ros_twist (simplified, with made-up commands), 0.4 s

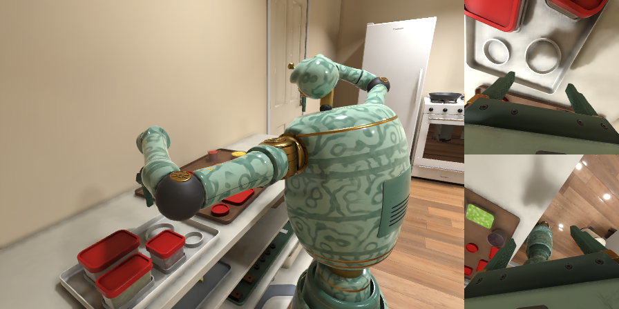R 412 -369 273, 1 0 -100, -42 -91 0, 110. L 343 490 87, 0 0 -100, 89 45 0, 103. Base. Camera -345 727 484, 76 -57 -33, -61 -79 -5

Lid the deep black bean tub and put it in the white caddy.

right_twist: {linear: {x: 0.000, y: 0.000, z: 0.000}, angular: {x: 0.00, y: 0.00, z: 0.00}}
right_gripper: {position: 0.110}
left_twist: {linear: {x: 0.172, y: -0.163, z: -0.027}, angular: {x: -0.01, y: 0.00, z: 0.14}}
left_gripper: {position: 0.103}
cmd_vel: {linear: {x: 0.000, y: 0.000}, angular: {z: 0.000}}
